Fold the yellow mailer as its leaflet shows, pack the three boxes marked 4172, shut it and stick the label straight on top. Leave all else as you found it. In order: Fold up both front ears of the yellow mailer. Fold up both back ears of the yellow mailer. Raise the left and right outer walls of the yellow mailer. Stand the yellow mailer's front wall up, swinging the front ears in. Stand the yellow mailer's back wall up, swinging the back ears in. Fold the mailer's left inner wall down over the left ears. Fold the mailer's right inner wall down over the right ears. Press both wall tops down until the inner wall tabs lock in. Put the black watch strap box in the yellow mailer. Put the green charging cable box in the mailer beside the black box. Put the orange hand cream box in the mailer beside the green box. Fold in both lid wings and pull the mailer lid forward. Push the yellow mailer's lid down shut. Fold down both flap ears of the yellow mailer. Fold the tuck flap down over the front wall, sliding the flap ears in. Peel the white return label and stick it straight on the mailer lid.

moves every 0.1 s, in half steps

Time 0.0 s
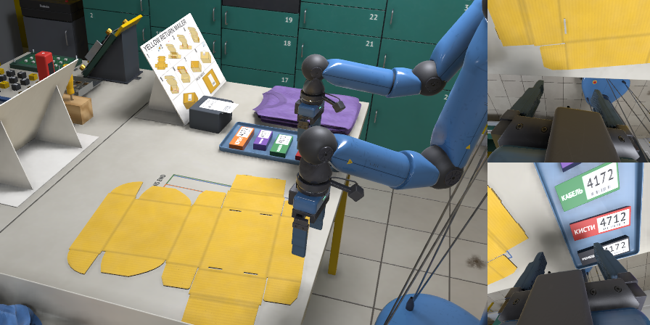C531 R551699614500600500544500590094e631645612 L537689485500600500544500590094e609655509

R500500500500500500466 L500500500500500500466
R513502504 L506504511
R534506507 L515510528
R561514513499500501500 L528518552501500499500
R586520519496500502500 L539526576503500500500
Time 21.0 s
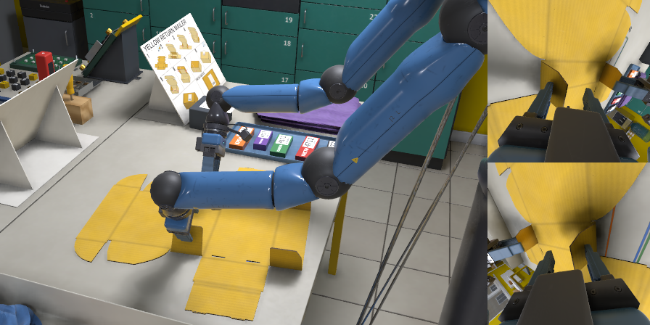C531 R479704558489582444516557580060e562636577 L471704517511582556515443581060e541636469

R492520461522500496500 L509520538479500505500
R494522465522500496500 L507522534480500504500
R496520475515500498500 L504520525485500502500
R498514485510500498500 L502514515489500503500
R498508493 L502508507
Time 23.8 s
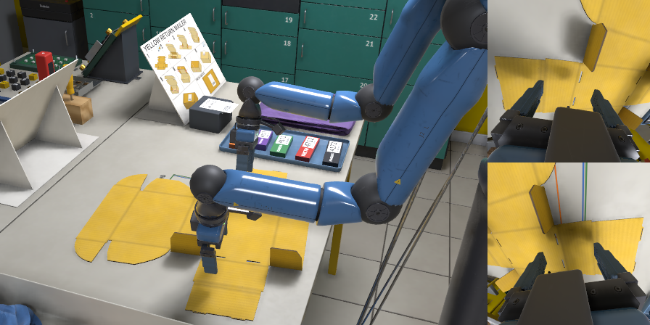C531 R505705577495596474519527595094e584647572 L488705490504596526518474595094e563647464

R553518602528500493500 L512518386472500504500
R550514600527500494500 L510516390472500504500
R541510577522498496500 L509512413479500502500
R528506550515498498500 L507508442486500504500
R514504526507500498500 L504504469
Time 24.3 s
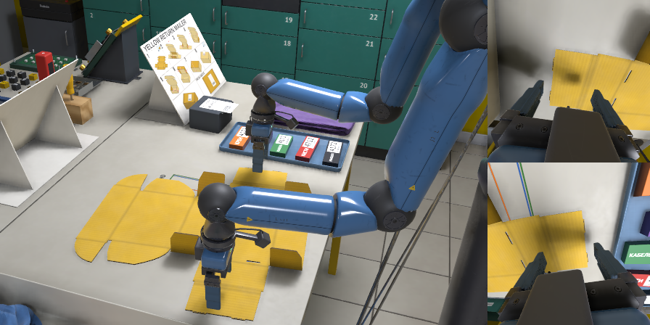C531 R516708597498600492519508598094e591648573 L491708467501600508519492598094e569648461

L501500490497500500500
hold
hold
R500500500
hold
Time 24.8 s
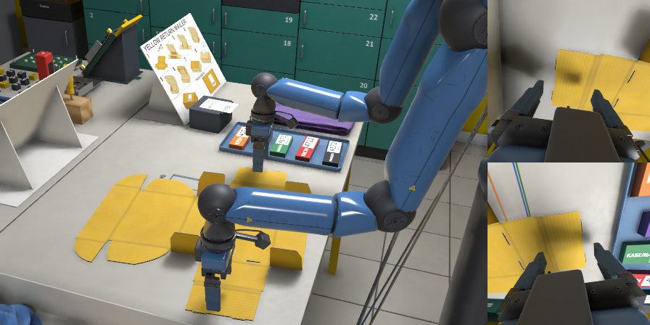C531 R516708598499600493519507598094e591648573 L490708466501600507519493598094e570648461

R501508499 L500508500
R499526499 L501526499
R497536497 L501536499
R497538497 L501538501
R499532499 L500532503
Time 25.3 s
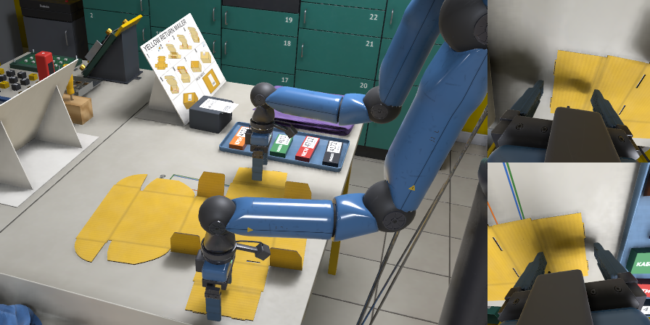C531 R515716597499600493519507598094e591648574 L491716466501600507519493598094e569648461

R500522497 L500522503
R501512496 L502512504
R500504492 L502504507
R499504486 L504502514
R498502482 L505502518
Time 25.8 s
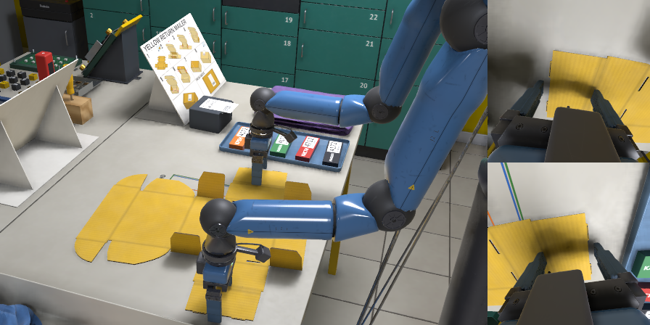C531 R515718595499600494519506598094e590648573 L491718468501600507519493598094e569648461

R496502480 L502502518
R496502480 L504502517
R498500485 L502500513
R500496492 L500496508
R500490492493498502500 L500490508507500498500
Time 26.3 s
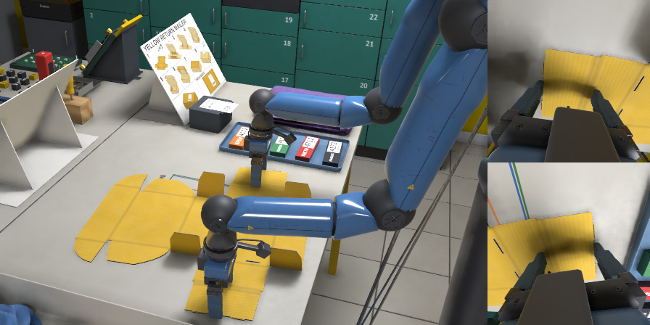C531 R515718593499600494519506598094e591648572 L491718471501600506519494598094e570648462

R500484492486498504500 L503482508514500496500
R498476490478500504500 L503476508522500496500
R497470492471500506500 L502472507529500494500
R498470490464500507500 L502470507536500493500
R500470492461500508500 L502470507539500492500
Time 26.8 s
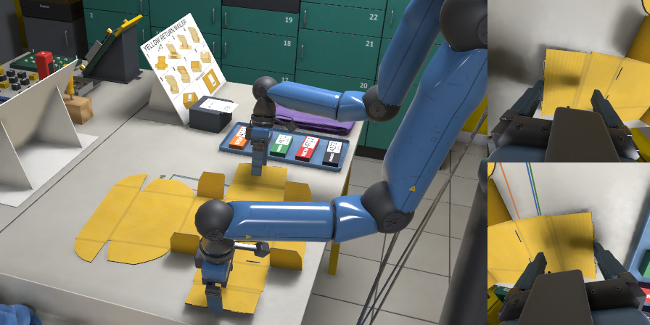C531 R514711593494596472518529594094e590648575 L491711471505596528518471594094e568648460

R500470492459498506500 L503470508539500492500
R499472489459498506500 L502470510539500492500
R499470489461500508500 L502470510539500492500
R499468489462500506500 L503468511538502494500
R499464486464498507500 L504464514536502493500
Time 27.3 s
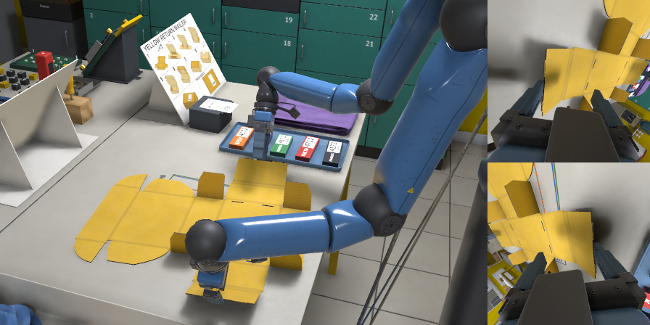C531 R514702593489581443515558580094e587646581 L491702471510582557516442580094e563646455

R498458485464498507500 L504460514536500493500
R496456480465500506500 L505456518536500493500
R496454478466500504500 L505454521534500493500
R499462480475500504500 L504462520524500495500
R499480489 L502480510513500498500
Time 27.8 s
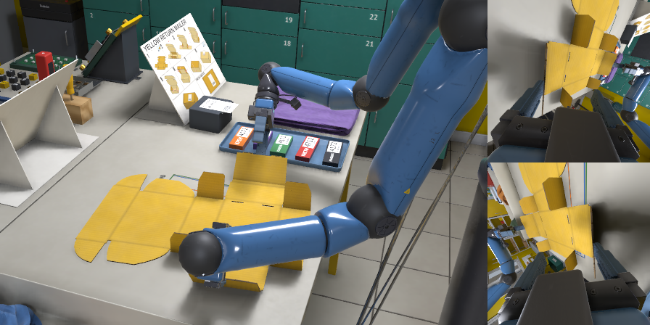C531 R514691589486564425512577563094e585645585 L492691475514564575512423563094e560645452

L502494504
hold
hold
R505520515507500498500 L496522483490500502500
R509542532520500496500 L494544465478500504500
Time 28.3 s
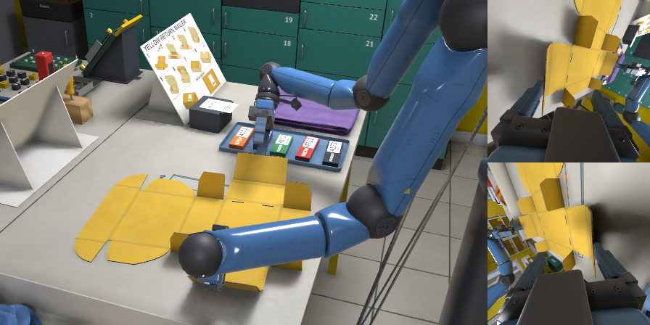C531 R514694591486567427513574566094e585645585 L492694473514568572513426567094e560645452

R509556538528500496500 L492556461473500506500
R507562534531500493500 L494560465471500506500
R504562522531500493500 L496562478468500506500
R502556510531500496500 L498558490469500507500
R501538499522500496500 L501540501479500505500
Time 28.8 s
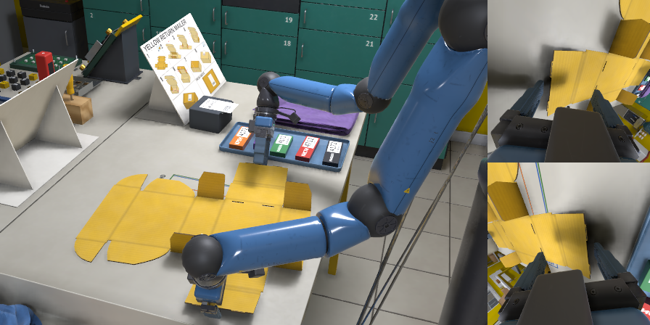C531 R515710597490585448516552584094e586646583 L490710467510585552516447584094e561646454

R500520492 L503518508
R496504483496500502500 L502504515504500498500
R496496480486500504500 L504496520513500498500
R496492480483500504500 L504492520517500496500
R496488480483500504500 L504490520517498496500
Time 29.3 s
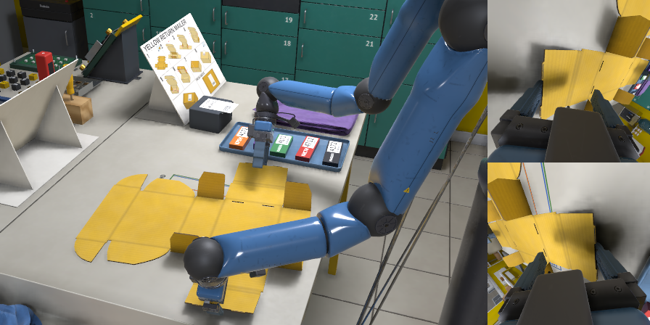C531 R515710592489581442515559580094e586646582 L491710471511581558515441580094e561646454

R495480482487504502500 L502478518511496499500
R496470483494508500500 L504470517506492500500
R496460483497508500500 L502460518503492500500
R495454482496508502500 L502456518504492498500
R493454480492512503500 L502454521510488498500
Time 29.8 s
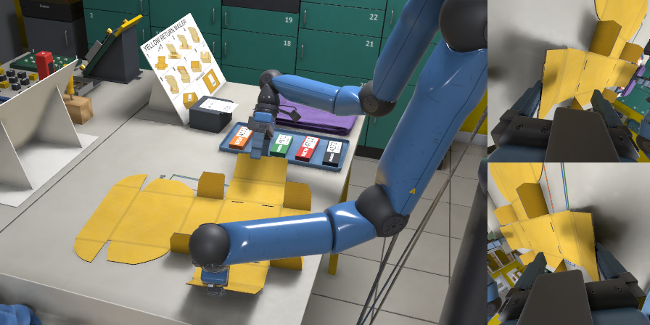C531 R513700588484577439520563575094e589647580 L492700476507577563509437577094e565647455

R492454476486514504500 L500454524514486499500
R492458473482514505500 L501458528520486499500
R491464468476512508500 L504464534525488499500
R491470462472512510500 L505468539528488499500
R491472457474510511500 L506472544528490499500
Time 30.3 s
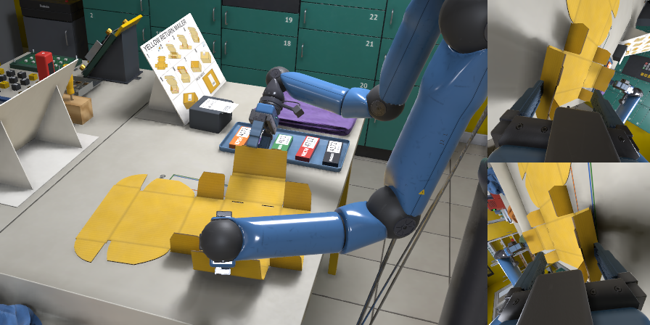C531 R511690579471563428524578558094e593648577 L492690485499563578499422563094e570648456

R492476452478504510500 L511476548524496500500
R492478447480498507500 L511478550521502500500
R492480441482494505500 L513480557520506499500
R490482437485490505500 L514480562517510499500
R490484437487488505500 L514484562513512501500
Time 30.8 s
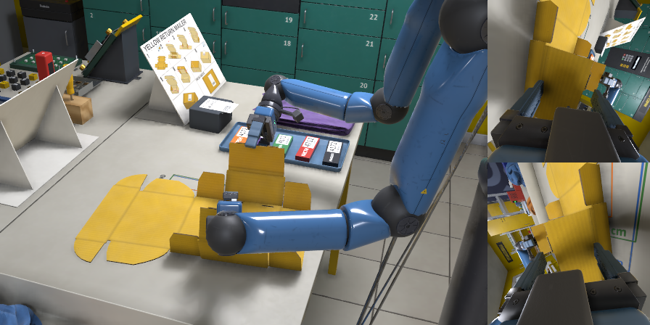C531 R508684564471549418517587546094e595649574 L496684500504549587502413549094e573649458

R490488437490488505500 L514490562511512499500
R491496438490488505500 L514496562511512499500
R493502442490486502500 L514502559508514500500
R492510447493486502500 L514510553506514500500
R494514454497488500500 L511512545503512500500
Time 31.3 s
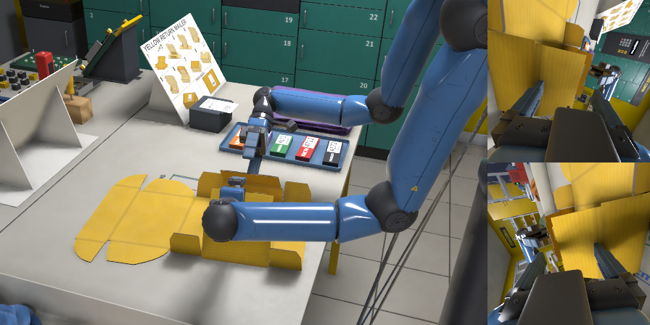C531 R506685548481542411509591541094e592649573 L500685515515542589507409542094e570648461

R497508470500492500500 L506508527
L502502510500502500500
hold
hold
hold
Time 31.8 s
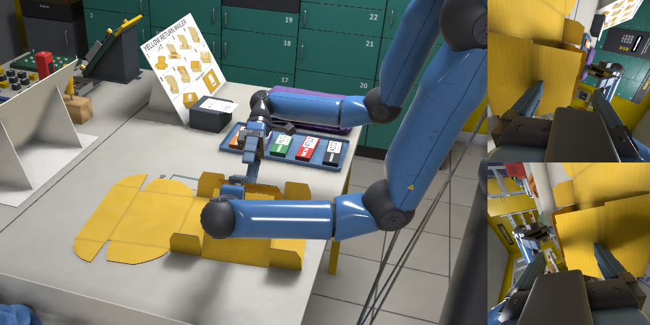C531 R506686546483543411508590542094e591648573 L500686518517543589508409542094e569648462

hold
R503492524501506499500 L495494479499494501500
R507484552506514500500 L489486452496488502500
R513478584513522501500 L484478423492482503500
R518474608519526503500 L480474403485476508500
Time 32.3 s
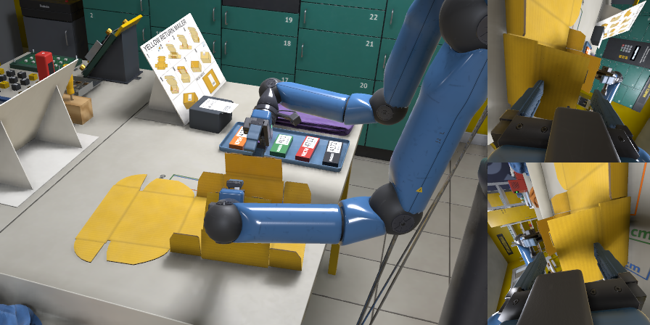C531 R508682559473548417513588546094e595649573 L497682505507547588505412547094e572649460

R521470611529524507500 L480472398478476515500
R520472600537518512500 L482472400471478523500
R518476573543504518500 L493472418466484526500
R515478543548490522500 L504472442459490527500
R512480519555474526500 L517472467450496528500
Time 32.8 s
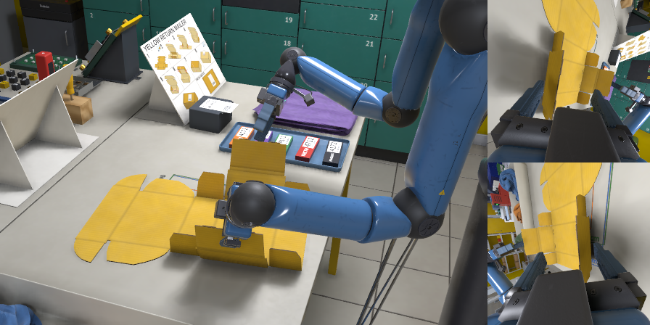C531 R512675579459570441502565576094e602650572 L496675484481570568514433573094e582650459

R510480504562464527500 L526470486443498530500
R508478500564460528500 L534468496441500533500
R507478498564458528500 L541470499441500535500
R505482494559458524500 L552494512452496535500
R501486487552460517500 L562520524465492533500
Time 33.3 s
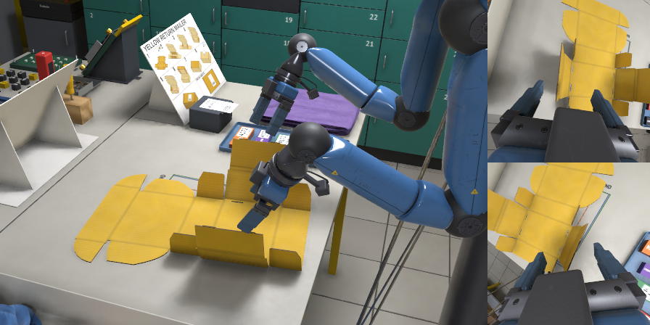C531 R514670578457586471458509590094e607650567 L507670485454585527525483595094e604649459

R497500473543458509500 L565540532479490529500
R491510462537458501500 L563550535489492527500
R485520451538456494500 L557556536494492524500
R482528440539450490500 L550558532495494523500
R481532434540446485500 L541560526497496524500
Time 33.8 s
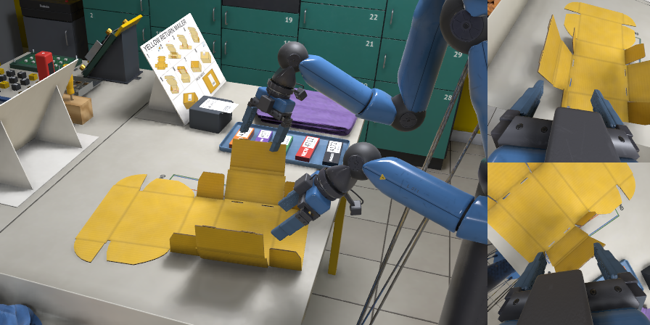C531 R511675566469594489423482561094e604650567 L523684494433573514519499598094e622640434

R478536429543442482500 L526568519501496525500
R478548429542442481500 L513574509504498525500
R479572440530454479500 L507578504504500522500
R484596455517470475500 L506574503505500521500
R490612472506486476500 L506558503505500518500
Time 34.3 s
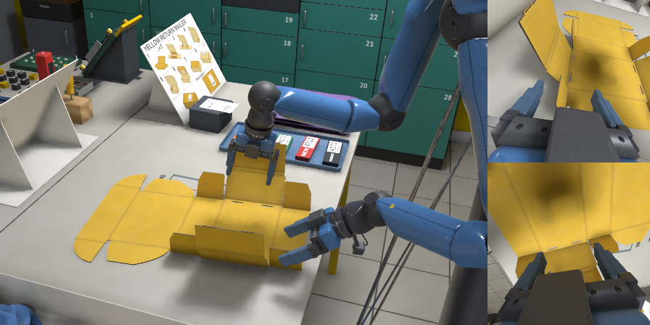C531 R506694550490599508402489519094e590648562 L526704496419556515519500598094e612640424

R494608483498496479500 L503540503503500511500
R497584492494500483500 L501520501502500504500
R498552496495502490500 L500504500
R500522497 L500498500500500500500
hold
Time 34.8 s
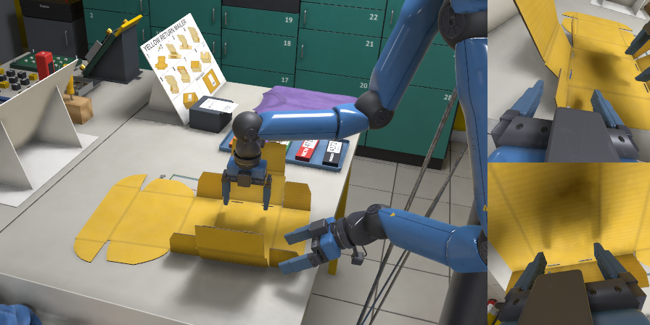C531 R505710548501600505402500519094e583646561 L526708496417553516519500598094e609640424

R500498500
hold
R499500501
L500500500
R499500501
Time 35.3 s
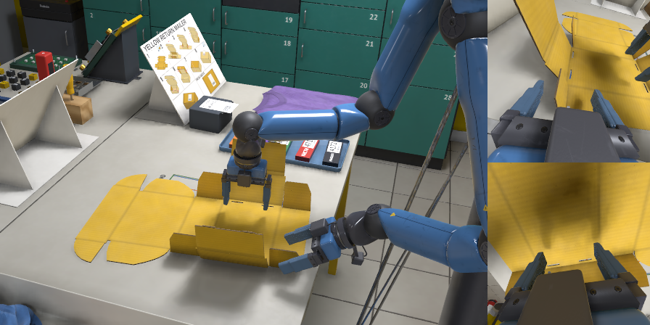C531 R505710548501600505402500519094e583646561 L526708496417553516519500598094e609640424

R497500500
hold
hold
R501514501 L500500500500500500460
R503528500 L500500500500500500460
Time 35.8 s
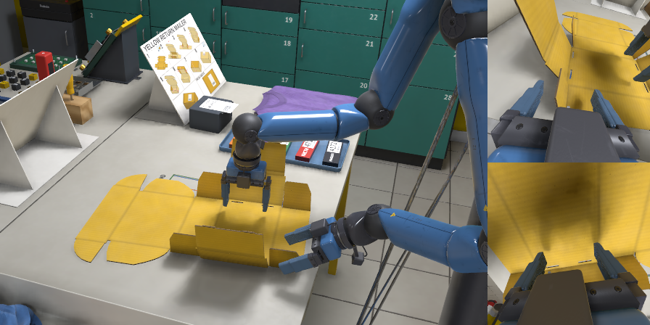C531 R505713548501600505402500519094e582646561 L526708496417553516519500598094e609640424

R501534499 L500500500500500500460
R500530497 L500500500500500500460
R500524500 L500500500500500500460
R501516501 L500498500500500500460
L500498500500500500460
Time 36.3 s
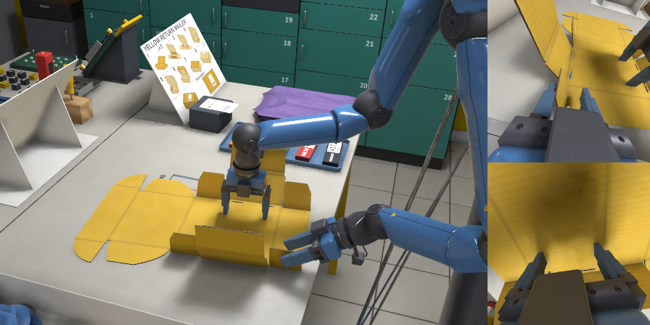C531 R505718548501600505402500519094e581646561 L527708496417553516519500598041e609640424

R501508501500500500500 L500500500500500500460
L499500501500500500466
hold
hold
L497500500499500499500
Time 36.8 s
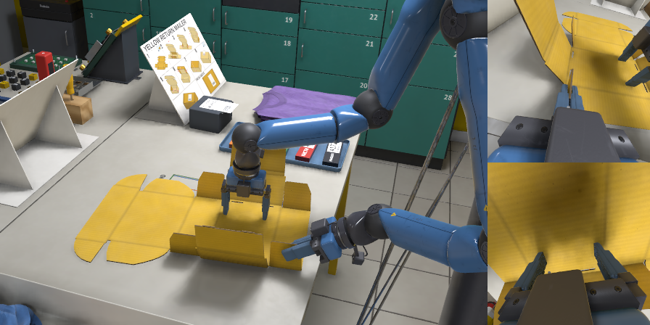C531 R505718548501600505402500519094e581646561 L527708496417553516519500598006e609640424

L492498500495500485500
L484494499493500469500
L479492500492498461500
L476492503491498457500
L473492506491500454500
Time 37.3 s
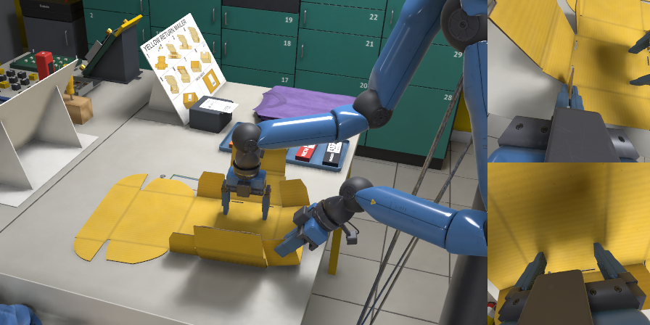C531 R505718548501600504402500519093e581646561 L523706497439578511518501598006e615643434

L471494506492500452500
L471496506492498452500
L472498507491498451500
L472502507491498451500
R503506500 L471504506491498451500
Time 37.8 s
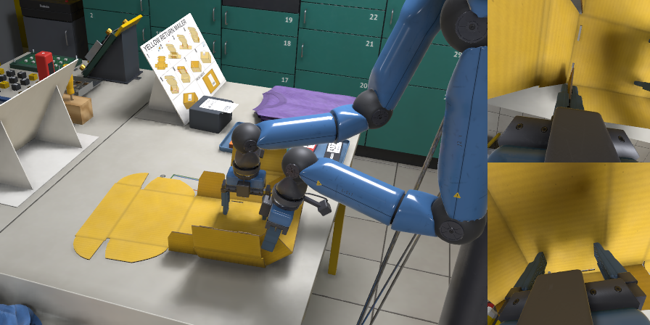C531 R505718548501600505402500519093e581646561 L516704498481598504520500598006e599650455

R507488498 L473508506491498451500
R511464497 L473510506489498452500
R514432494 L479512502491498457500
R519412491 L485512502491498465500
R536416484 L492510500493498480500
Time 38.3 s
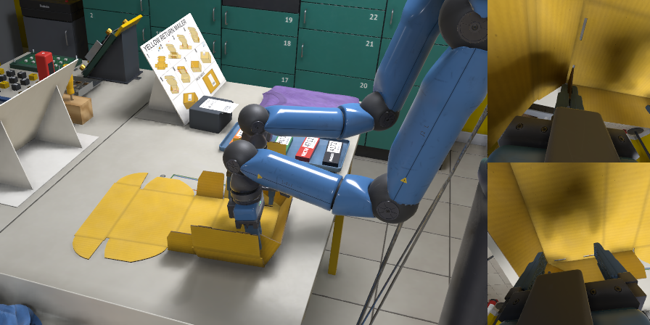C531 R509703546500600505402499519094e586647561 L510705500519598496520500598006e573649468

R554432479
R573456477
R580478475
R567506480
R546532485
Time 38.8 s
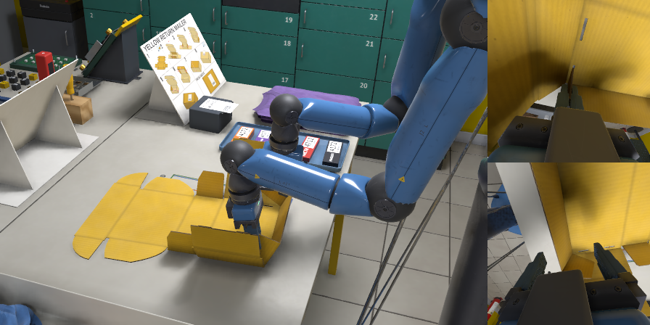C531 R527696540500600505402499519094e600650563 L510705499519598496519500598006e571648469

R524558492
R506574497
R499566499
R497550500 L501506499499498499500
R500528500
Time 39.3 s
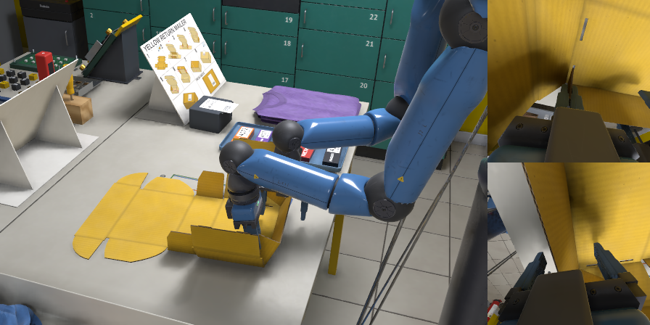C531 R528712539501600505402500519094e603650564 L510706499520598496519500598006e571648469

hold
hold
hold
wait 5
R486500501500502500460 L501506499
R473498503500504500460 L499506499
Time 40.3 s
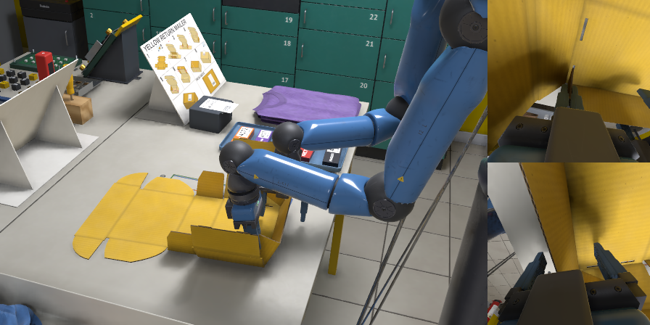C531 R528713539501600505402500520094e602650564 L510706499520598496519500598006e571648469

R476496503500504500460 L496508499
R486496501500502500460 L492512500
R493496502500500500460 L487514502
R494496500500500500460 L486518501
R497496500500500500460 L484520499
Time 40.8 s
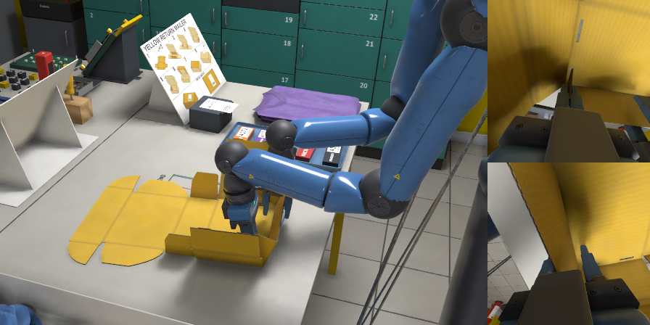C531 R524712540501600505402500521037e599650563 L508706500521598496519500598006e568647470

R496496499500500500462 L487522499
L489522498
L493520499
R506504500 L494512500
hold
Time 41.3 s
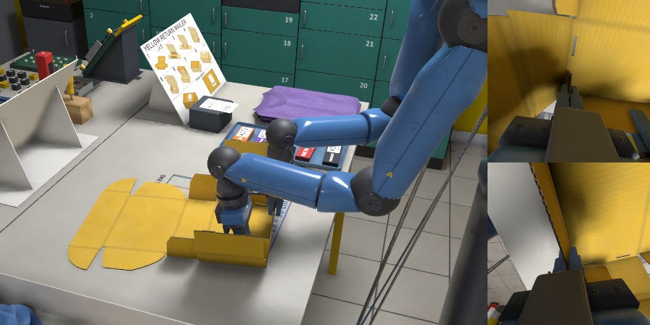C531 R523710540499600505402498519008e600650563 L505710500522597496519500598006e565646471

L500508500
hold
hold
R501504501500506494540
R501504501498506496540 L501506499
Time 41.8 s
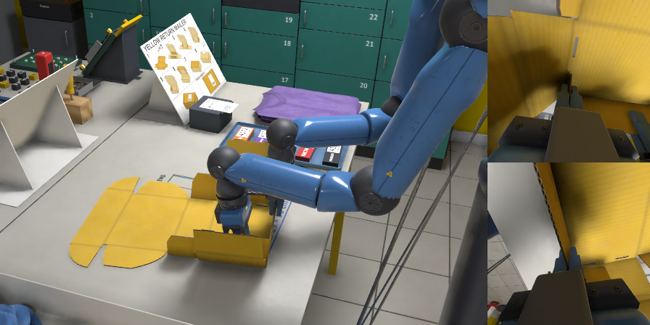C531 R524710540499600505402498519007e600650563 L504710501522598496519500598006e565646471

R501502501498506496540
R501502501498504496540
R500500500500502497540
R500500500501502499540
R500500500500502500540
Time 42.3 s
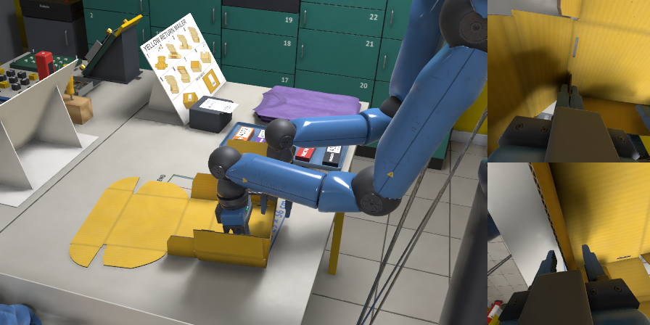C531 R524711540501600505402500521058e599650563 L505710501521598496519500598006e565647471

R500500500500500500536
hold
R500500500
hold
hold
R500496500
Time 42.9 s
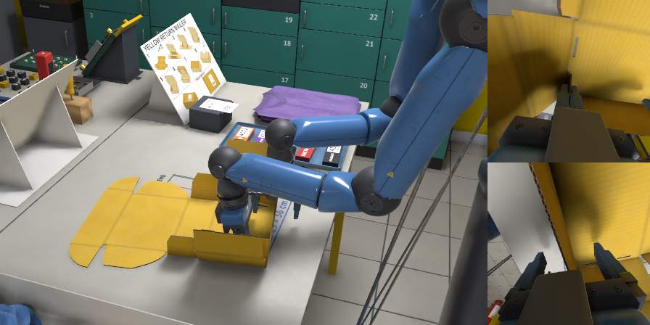C531 R524711540501600505402500521094e599650563 L505710501521598496519500598006e565647471

R500478500
R497456500
R496436502
R492426506
R481436521502500507500
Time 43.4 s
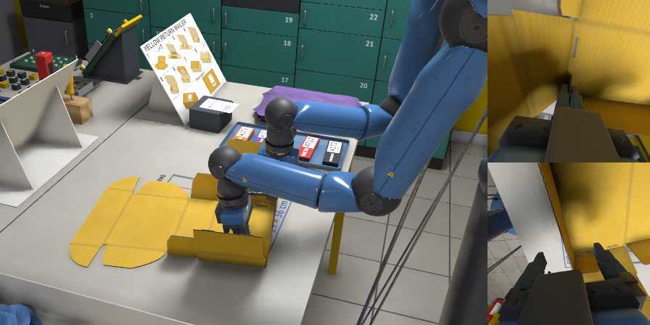C531 R523696541500600505402499521094e598650563 L505710501521598496519500598006e565647471

R468454538504500514500
R451474560504500522500
R437486575506500529500
R441492574507500528500
R451496563507500525500
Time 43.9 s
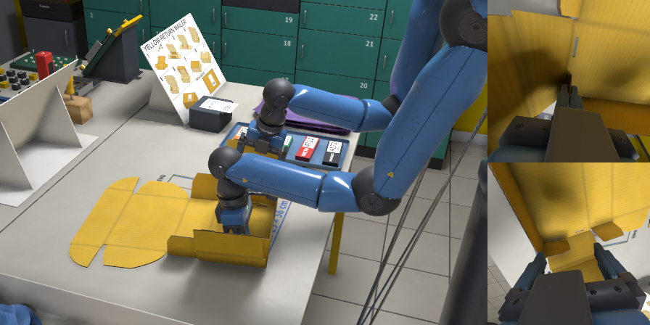C531 R509690558478597510405476520094e599650565 L505710501521598496519500598006e565647471

R464512543505500518500
R480526522503500511500
R492534509
R497532503
R500520500
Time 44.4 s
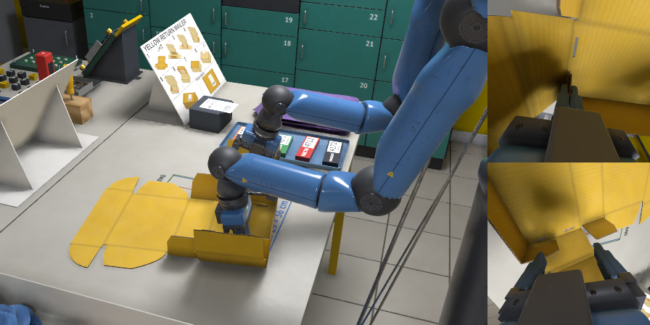C531 R505695563471595512407470520093e600650565 L505710500521598496519500598006e565646471

hold
hold
R500504500
R499494501
R487492496500494503500
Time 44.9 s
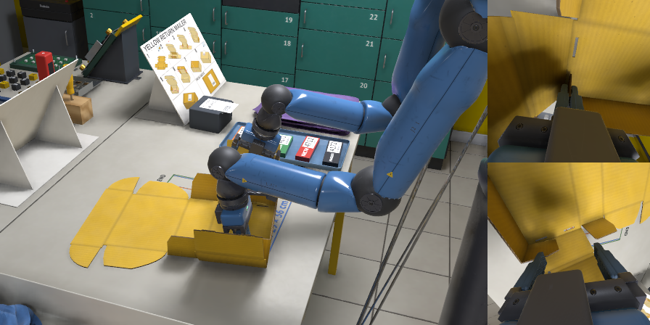C531 R505694563472595511407470519094e600650565 L505710500521598496519500598006e565647471

R477496493500488503500
R481510494499490501500
R493520496500496500500
R500516500
hold
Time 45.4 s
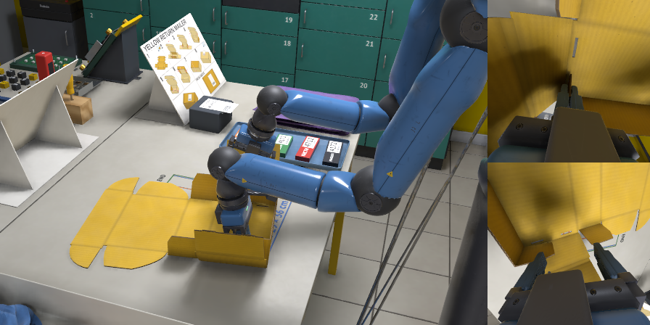C531 R502695561471595510406470514093e597650565 L505710500522598496519500598006e565646471

R501514501
hold
L500504500500500503538
L500504506
L502504510
L501502514
L499498516
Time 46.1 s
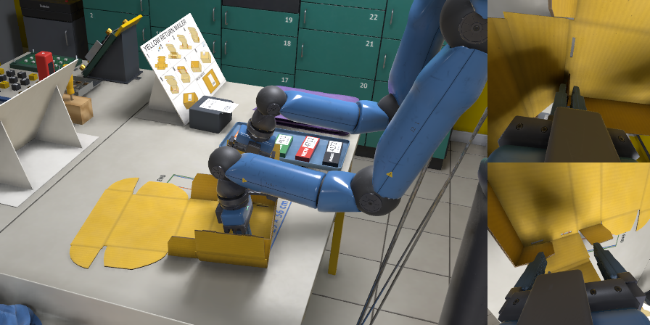C531 R501696561471595510406470513093e597650565 L505710502521598496519499598020e565646472

L489476509499496501500
L475454501500494503500
R503512500 L452442497502494507500
R503512497 L433442496502494510500
R503512494 L408458500501496514500
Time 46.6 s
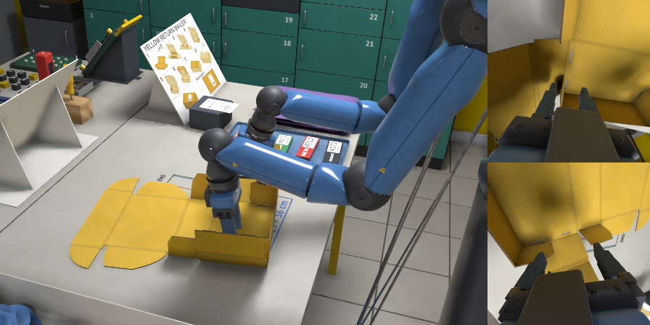C531 R501696561471595510406470514092e597650565 L495698502516599498515499599044e559644473

R503512494 L391480504501500517500
R503512494 L393504502500500508500
R504512493 L402522503500500497500
L419532502500500494500
L438536500498500496500
